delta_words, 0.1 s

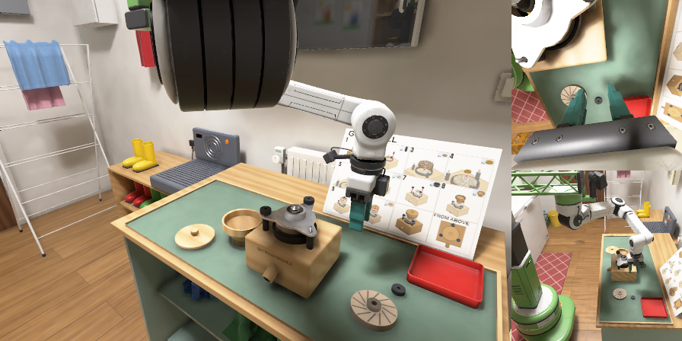R 227 357 552, 0 100 0, 58 -1 82, 40. Camera 516, -1 38 92, 100 3 0

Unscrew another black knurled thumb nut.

R left 22 up 20 away 19 cw 26
